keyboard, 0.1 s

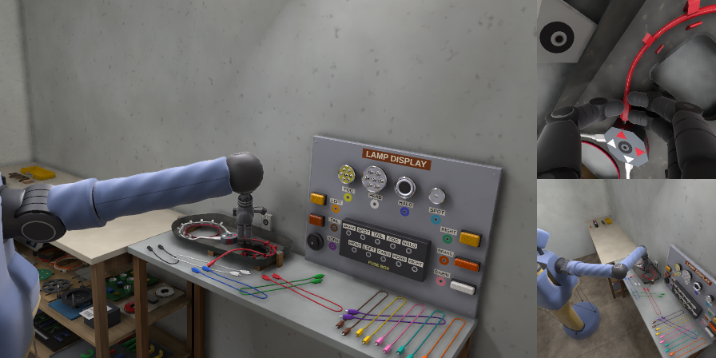R -60 793 1843, 3 96 28, -3 28 -96, 4, tips 0 -15 159, 15 11 161, -15 13 161. Base. Camera 832, 1 28 96, 100 -4 0

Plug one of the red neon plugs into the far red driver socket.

> a2 x4
